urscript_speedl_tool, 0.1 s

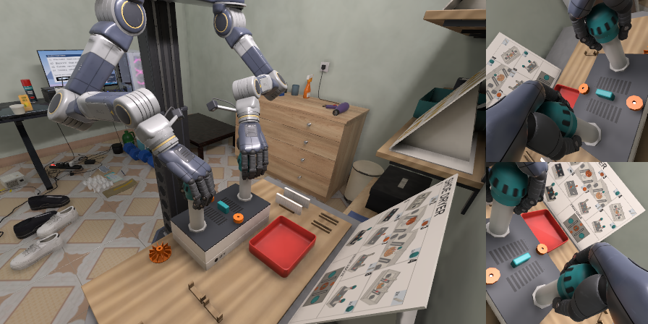R -100 349 452, 0 100 0, 95 0 -32, 31, tips 15 21 125, 21 67 126, 4 68 126, -12 67 122, -28 68 109. L 19 349 578, 0 100 0, -17 0 99, 31, tips 15 -21 125, 21 -67 126, 4 -68 126, -12 -67 122, -28 -75 110. Base. Camera 529, 2 48 88, 100 -4 0

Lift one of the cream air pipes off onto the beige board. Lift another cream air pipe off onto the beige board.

speedl(in_tool([0.000, 0.000, 0.000, 0.00, 0.00, 0.00]), a=5) # right
rq_move(217) # right
set_thumb([0.010, 0.088, -0.019]) # right
set_index([0.000, -0.036, -0.008]) # right
set_middle([0.000, -0.026, -0.007]) # right
set_ring([0.000, 0.000, 0.000]) # right
set_little([0.000, 0.000, 0.000]) # right
speedl(in_tool([0.000, 0.000, 0.000, 0.00, 0.00, 0.00]), a=5) # left
rq_move(211) # left
set_thumb([-0.001, -0.077, -0.019]) # left
set_index([0.001, 0.037, -0.017]) # left
set_middle([0.000, 0.017, -0.007]) # left
set_ring([0.000, 0.000, 0.000]) # left
set_little([0.000, 0.073, 0.000]) # left
set_base([0.000, 0.000, 0.00])
